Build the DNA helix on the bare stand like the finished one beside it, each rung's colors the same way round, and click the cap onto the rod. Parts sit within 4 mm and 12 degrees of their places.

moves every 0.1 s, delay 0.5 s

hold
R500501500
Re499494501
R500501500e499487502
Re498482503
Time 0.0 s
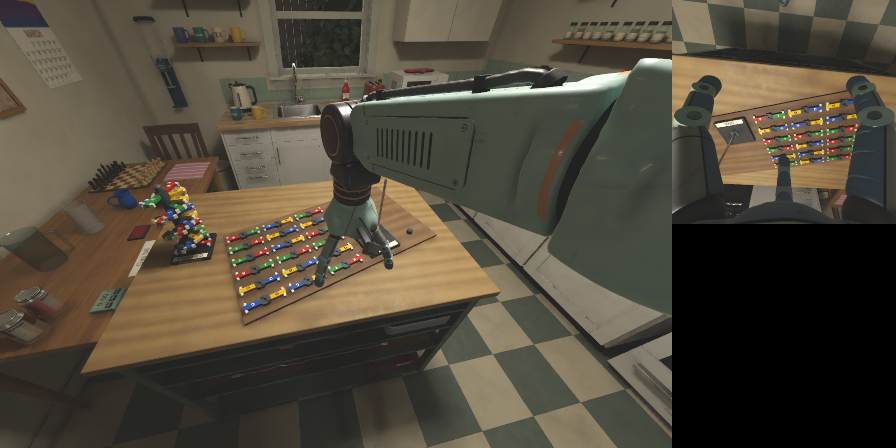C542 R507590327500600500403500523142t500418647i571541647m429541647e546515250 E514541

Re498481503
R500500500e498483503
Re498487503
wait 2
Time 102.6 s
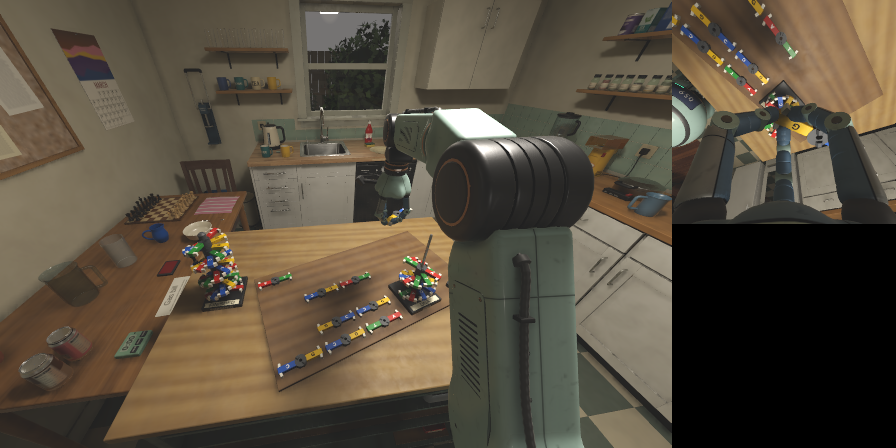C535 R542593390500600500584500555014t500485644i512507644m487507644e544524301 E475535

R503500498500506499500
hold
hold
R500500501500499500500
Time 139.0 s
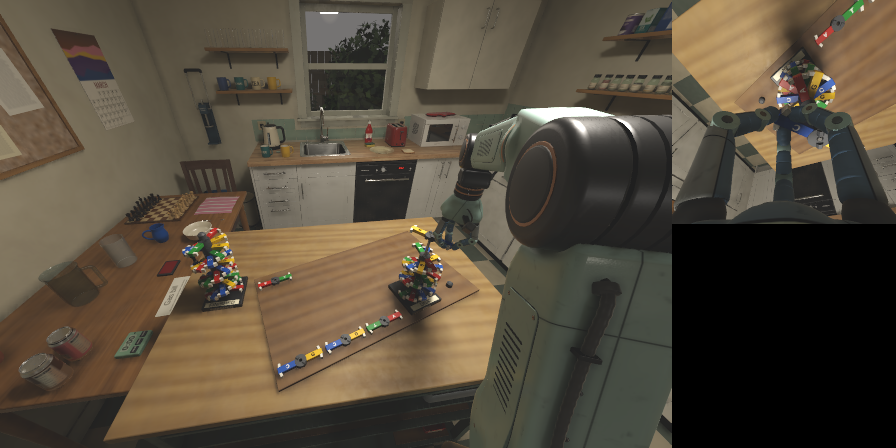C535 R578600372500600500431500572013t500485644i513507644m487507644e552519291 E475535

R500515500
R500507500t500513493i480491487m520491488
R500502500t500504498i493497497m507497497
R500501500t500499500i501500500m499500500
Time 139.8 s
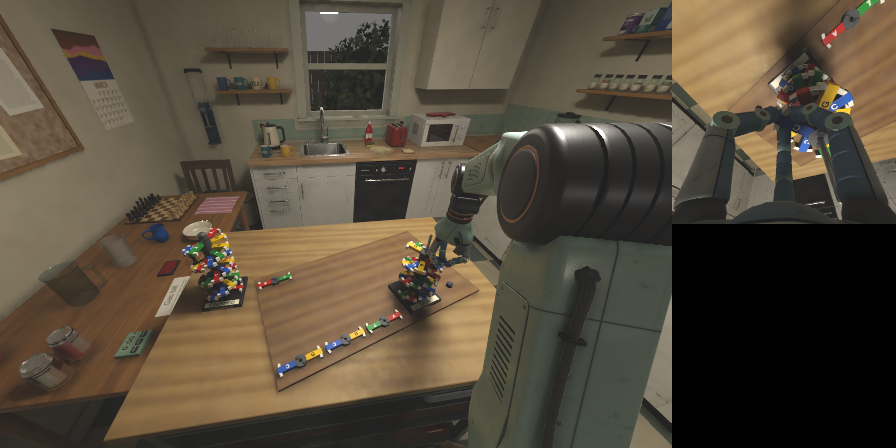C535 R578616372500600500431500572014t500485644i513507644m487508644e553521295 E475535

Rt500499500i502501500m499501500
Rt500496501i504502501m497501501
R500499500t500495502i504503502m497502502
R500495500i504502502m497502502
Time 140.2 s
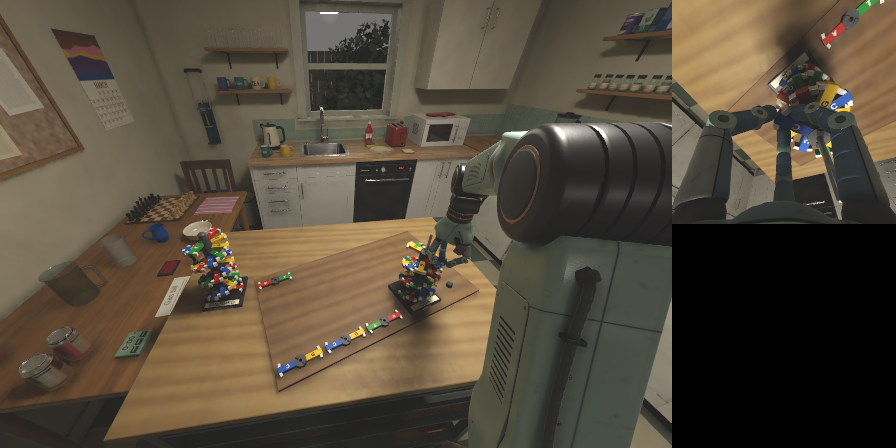C535 R578616372500600500431500572021t500481644i516509645m483510644e553520294 E475535

R500490500t500497501m498501501
R500485498500499500500m498501501
R500483494i501501500
R495488482500496500500
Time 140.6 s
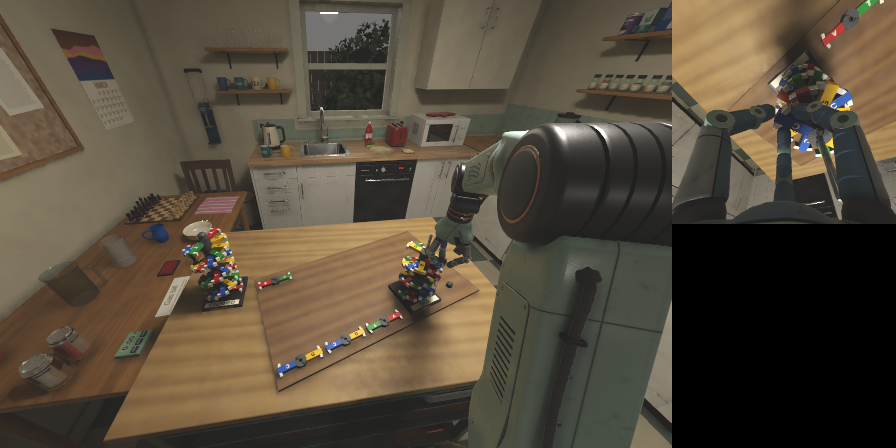C535 R578615372500600500431500572028t500478645i519511645m481511645e553520294 E475535

R487496472500492500500
R469499469500488500500
R452500471499486500500
R444501474499485500500
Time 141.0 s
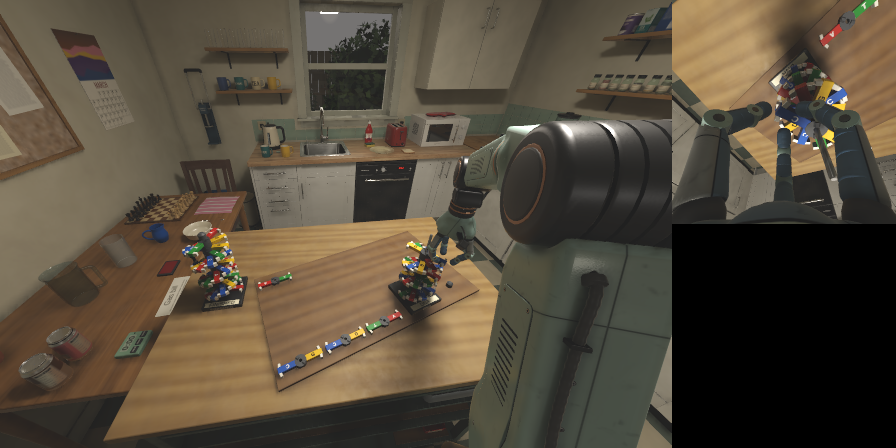C535 R578609371500600500430500571033t500475646i521512647m479512647e552519292 E475535

R444501478500485500500
R443500488500484501500
R443500500499484501500
R444500515499485501500
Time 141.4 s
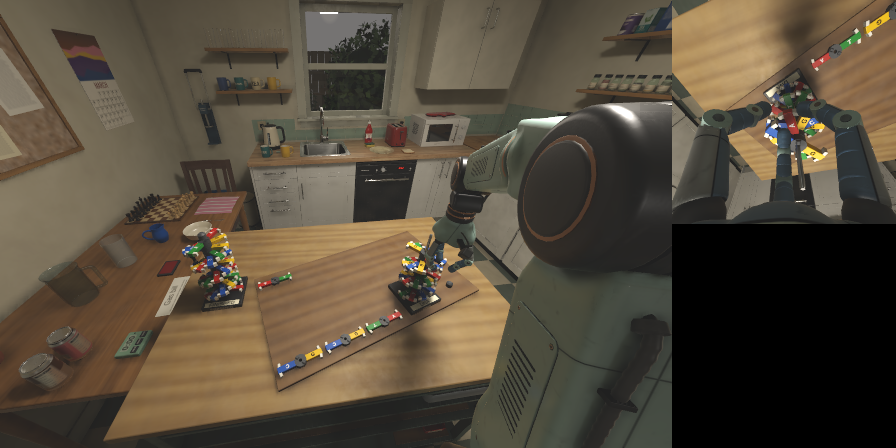C535 R566608359501600501419500559034t500475646i522513647m479512647e547515279 E475535

R444500527499485501500
R444500532500484501500
R444501533500484501500
R445500532500485501500
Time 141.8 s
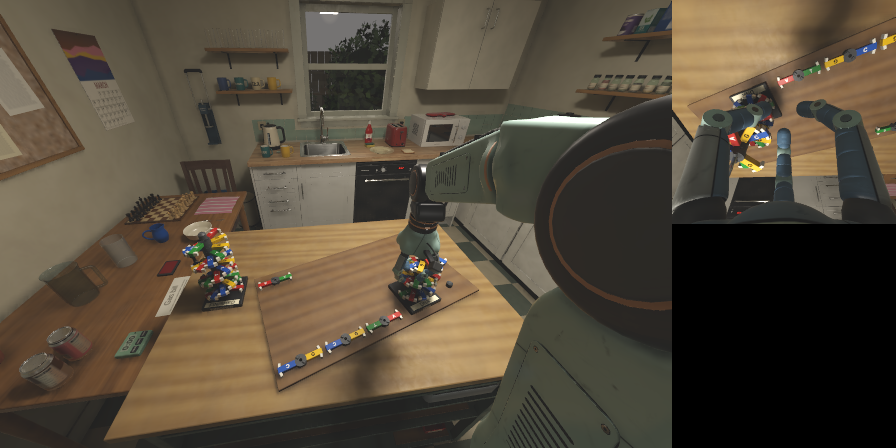C535 R542608353501600501408501539034t500475646i522513647m479512647e543513272 E475535

R444501533500485501500
R444504533500484501500
R444510533500484501500
R446524532501485501500
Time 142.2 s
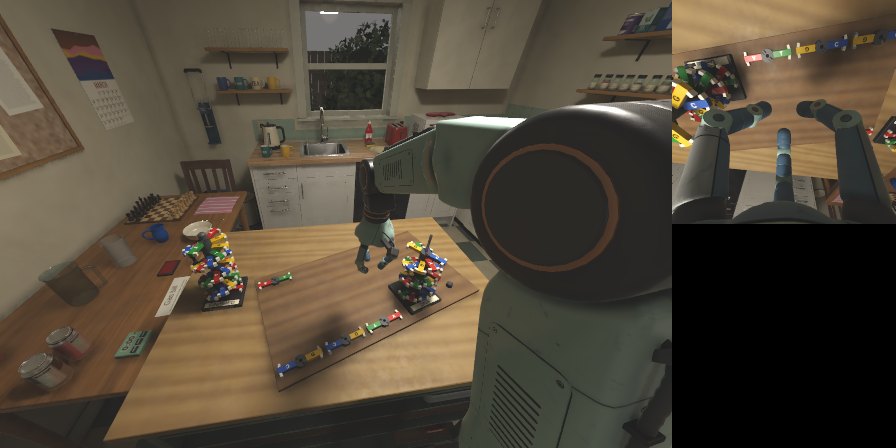C535 R518608364501600500401501517034t500475646i522513647m479512647e538517284 E475535

R447538532501485501500
R448547531501486501500
R451551529500486501500
R453553528500487500500
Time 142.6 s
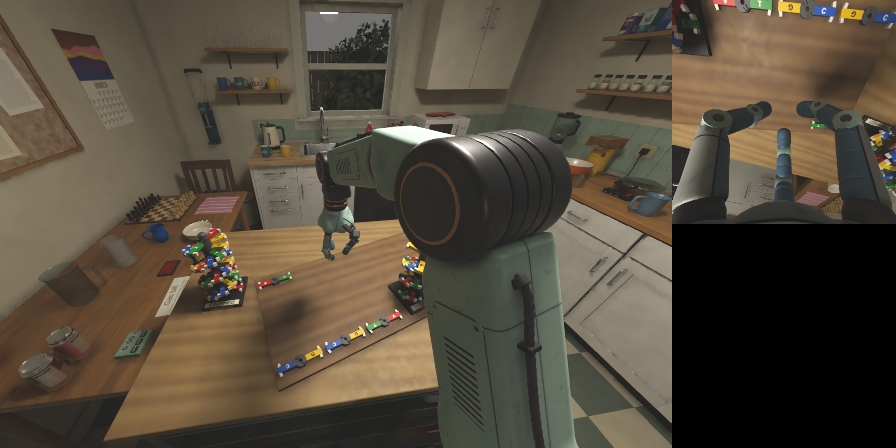C535 R494610378501600499400501494034t500475646i522513647m479512647e527526300 E475535

R455554527501488500500
R464553522501490501500
R474550516501492501500
R486538509
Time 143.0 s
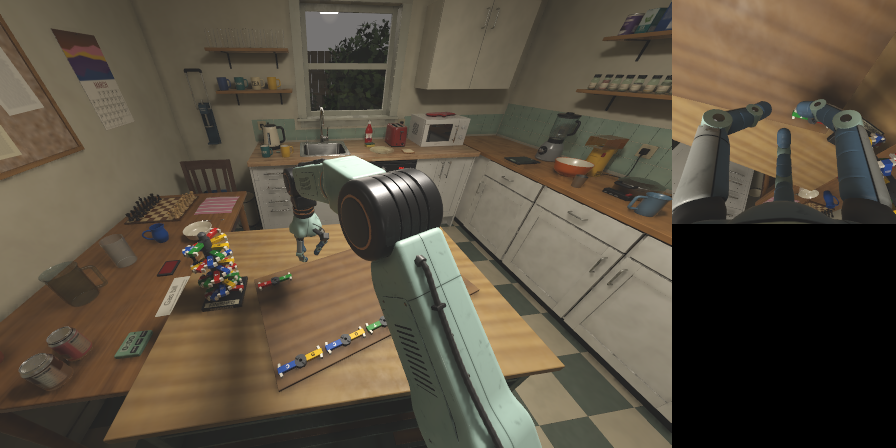C535 R472628390501600499404500472034t500475646i522513647m479512647e513543316 E475535

R495522504
R499508501
hold
hold
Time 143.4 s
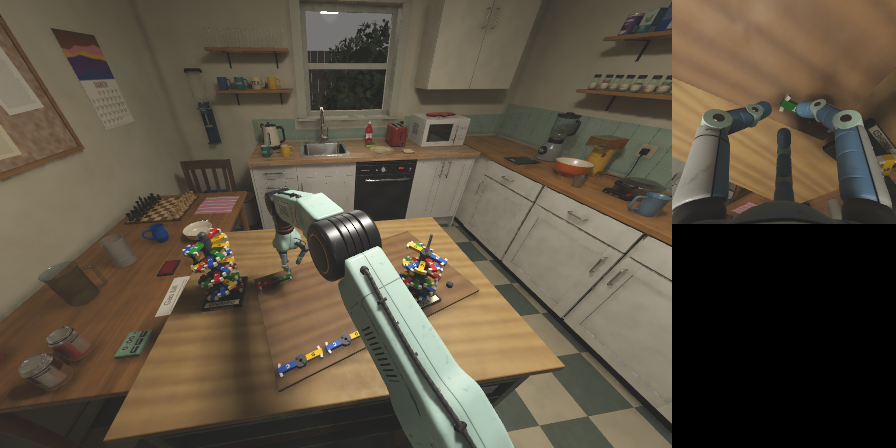C535 R457650399501600499409501458034t500475646i522513647m479512647e502567327 E475535

hold
hold
R500503499
R500506499
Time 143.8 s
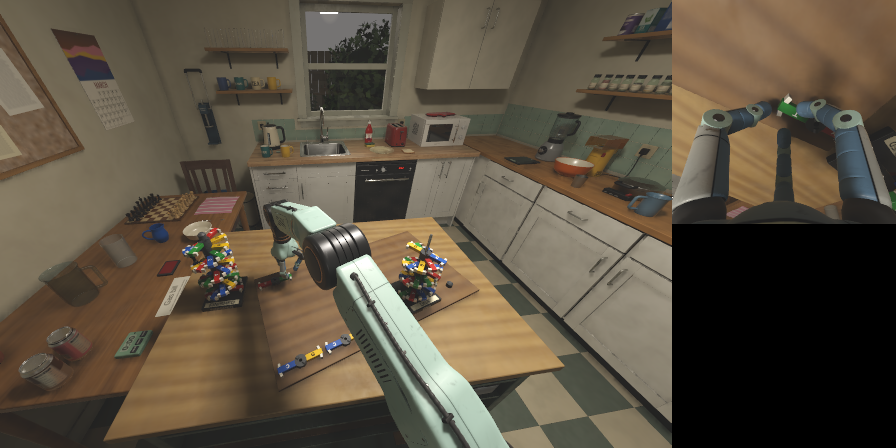C535 R455656399500600500410500457034t500475646i522513647m479512647e501571329 E475535

R500511499
R500516499500501500500t500505500i495497500m506497500
R500514499t500504500i497498499m503498499
R499508500t500510496i487492494m514492493
Rt500504500i496498500m505497500
R500501500m501499501
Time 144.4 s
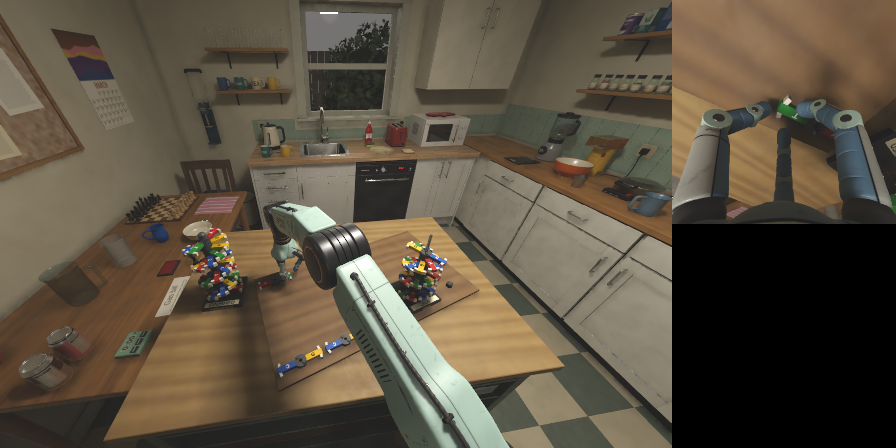C535 R455658399500600500410500457034t500475646i522513647m479512647e500571329 E475535

Rt500501500i497499499m503499499
R500500500t500511494i484491490m515492490
R500495500t500519488i475486481m525486481
R501488500t500520488i474486481m525486481
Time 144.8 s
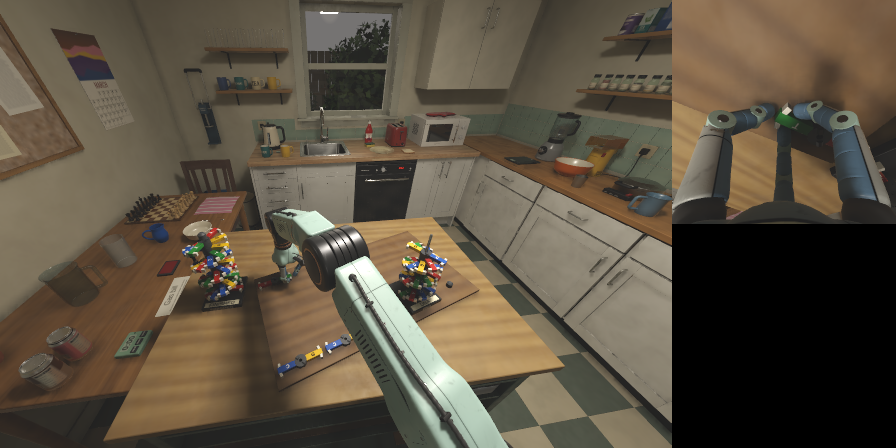C535 R455663399500600500409500458018t500482644i515508644m486508644e500573329 E475535

R502471500t500518489i475487482
R505455499t500517490i476487483m524487483
R517444497500502500500
R531441494500505500500
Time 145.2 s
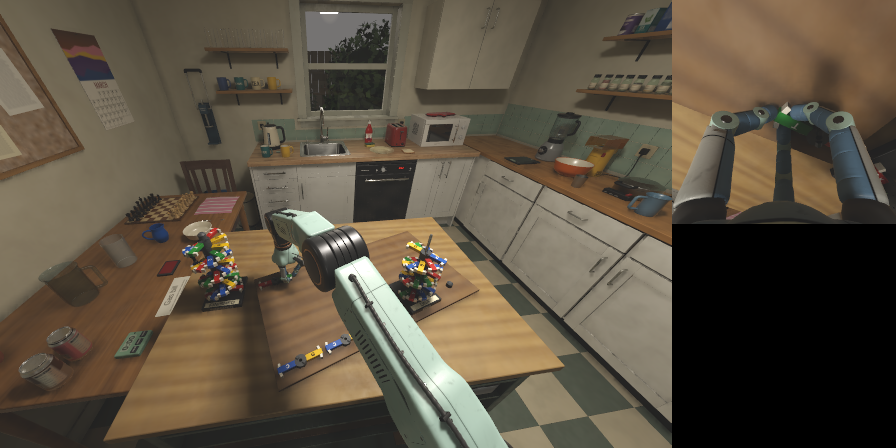C535 R455663399500600500409500458015t500484644i514507644m487507644e500572329 E475535

R543443492500506500500
R551445491499507500500
R554446491499508500500
R554448491499508500500
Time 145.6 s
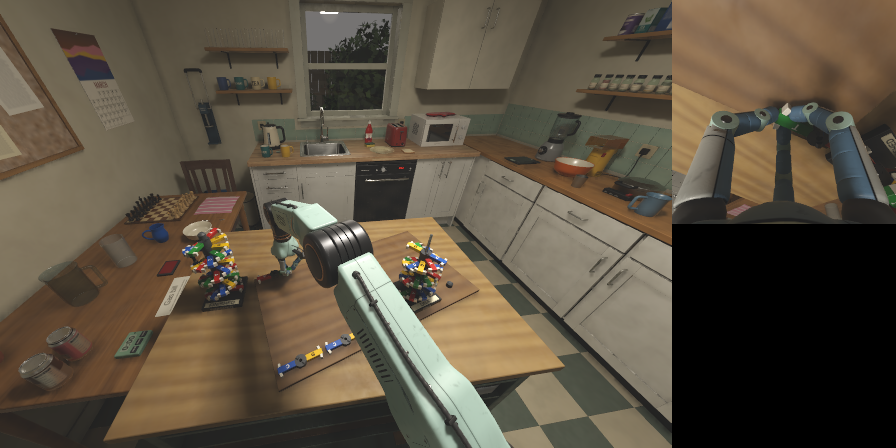C535 R457648399500600500409500458014t500485644i513507644m487507644e504562326 E475535

R556447490499508499500
R556449490499507499500
R558455490500508499500
R561464490500509499500
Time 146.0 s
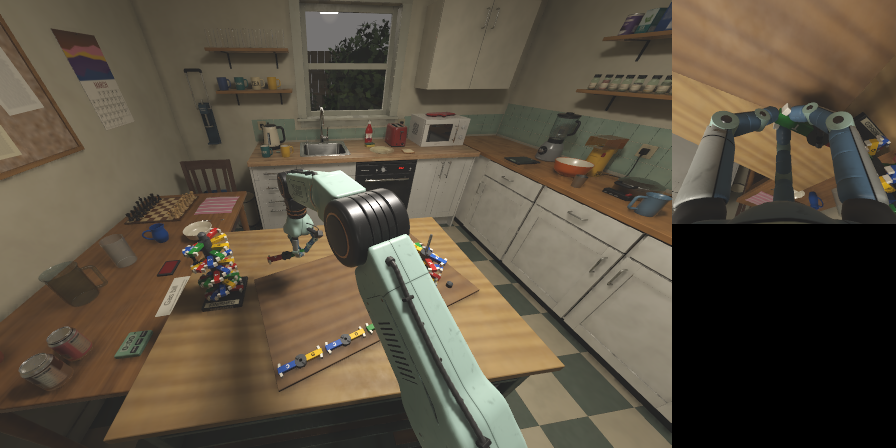C535 R476624396500600501405500467014t500485644i513507644m487507644e517543318 E475535

R564478490499509499500
R564491490499509500500
R564498490499509500500
R563500490500509499500
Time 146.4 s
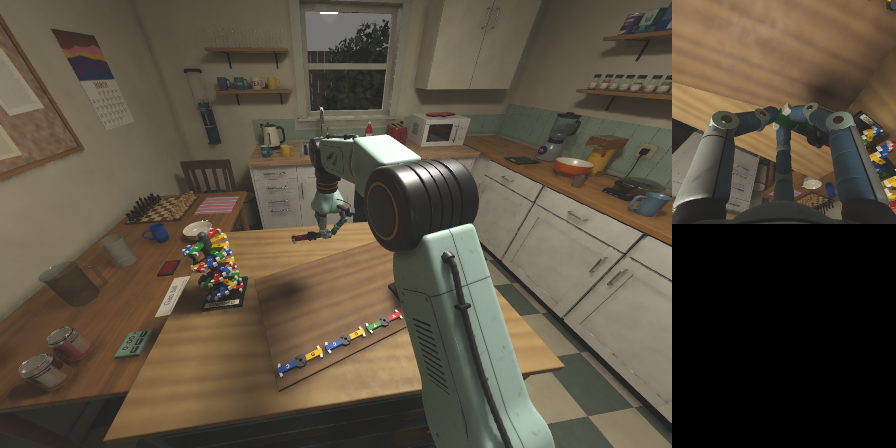C535 R500601392499600501402500478014t500485644i513507644m487507644e529530308 E475535

R564500490500509499500
R565500489500509499500
R564500489500509499500
R562501490499509499500
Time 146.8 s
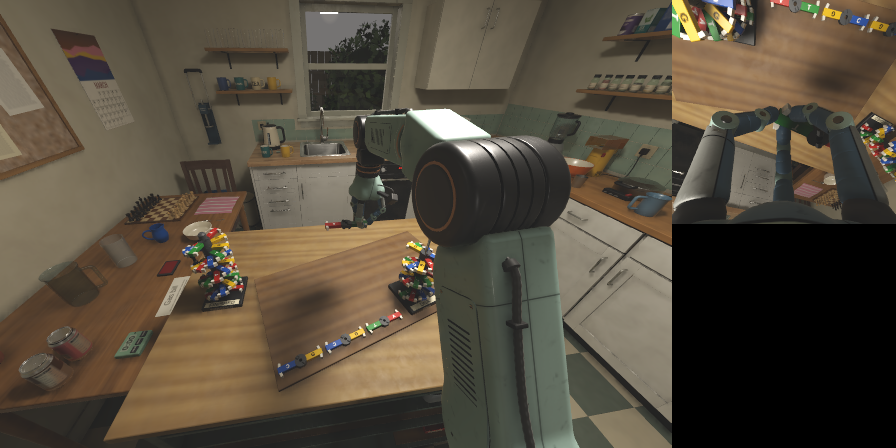C535 R527593388499600500400499492014t500485644i513507644m487507644e540523300 E475535

R559501491499508499500
R552500492500507499500
R534500494500505499500
R518500497500503499500
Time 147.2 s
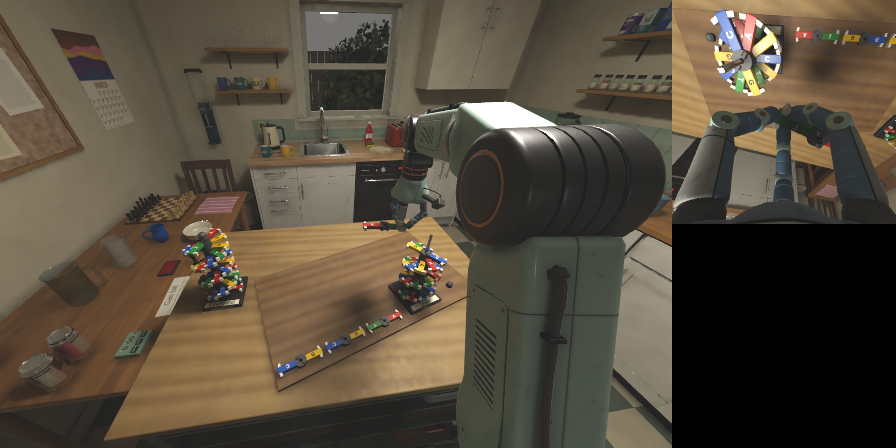C535 R555593383499600501400499506014t500485644i513507644m487507644e548521296 E475535

R507500499
hold
hold
hold
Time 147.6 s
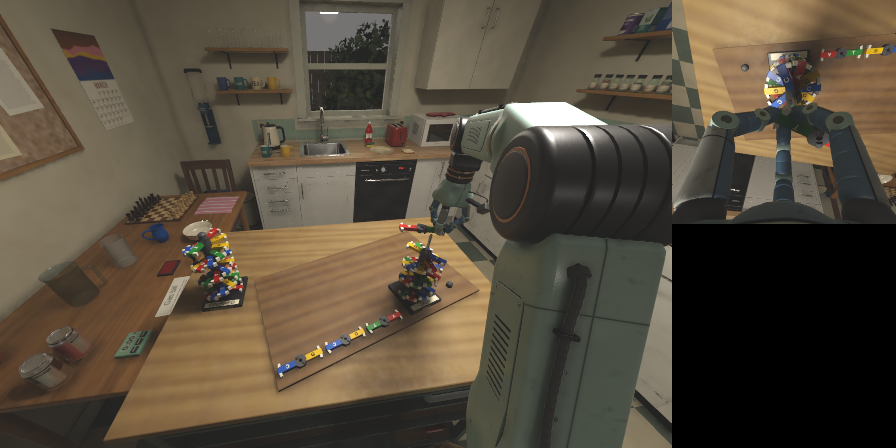C535 R579593379500600500401500517014t500485644i513507644m487507644e554521296 E475535

hold
hold
R499500501i475488483m525487482
hold
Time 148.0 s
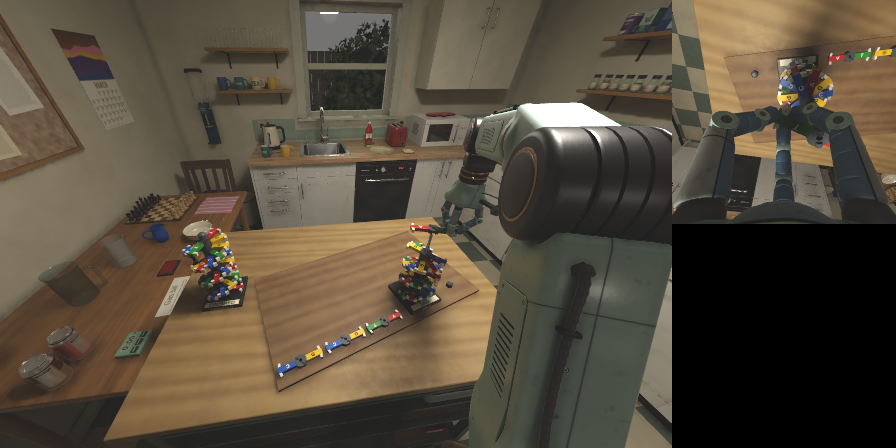C535 R582593379500600500402500519014t500485644i513507644m487507644e555521296 E475535

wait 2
R500500500500499500500
R500501500
R500505500500499501500
R501509500
R501511500500499500500
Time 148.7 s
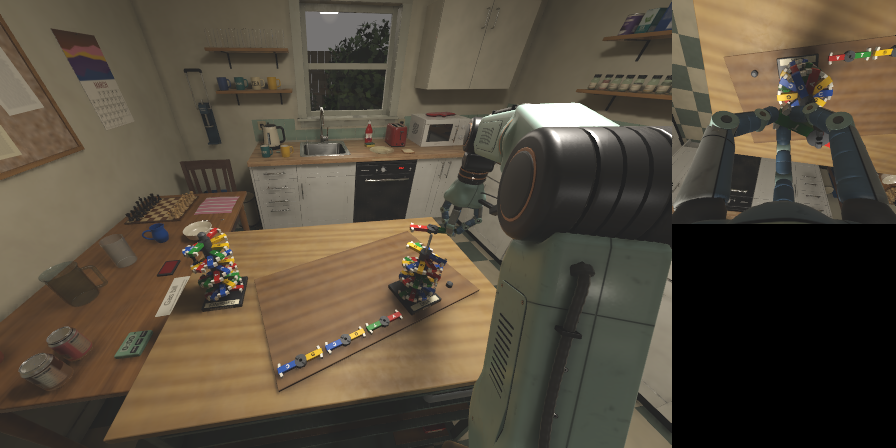C535 R582593379500600500402500519014t500485644i513508644m487507644e554521296 E475535

R500511500
R499509500
R500506500
hold
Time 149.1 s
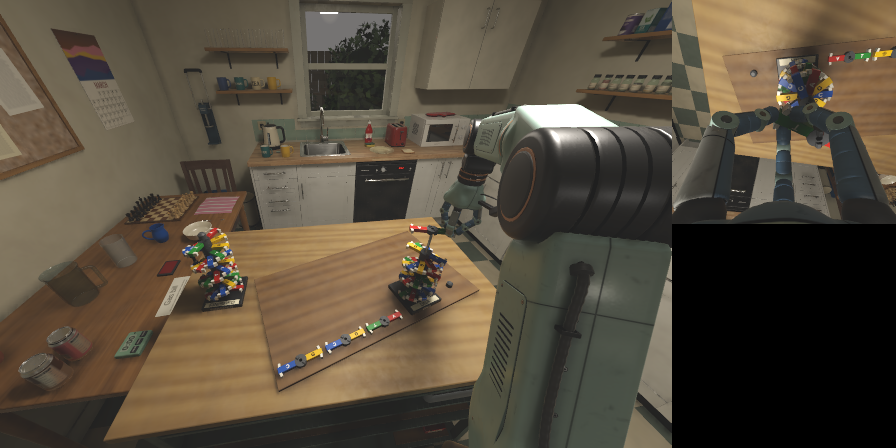C535 R582595379500600500401500517014t500485644i513508644m487507644e555522297 E475535

R500501500
hold
hold
R500508500
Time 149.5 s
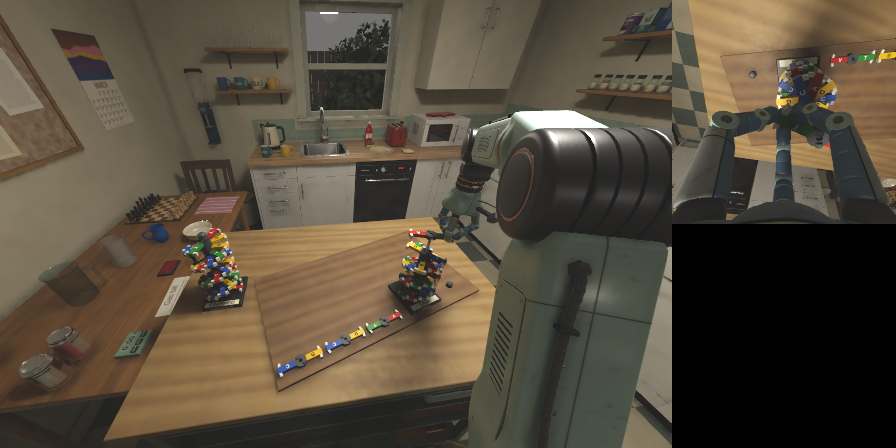C535 R582599379500600500401500516014t500485644i513507644m487507644e555522297 E475535

R500517500
R500526500
R500530501
R500523501
R500511500t500513493i481490488m520491487
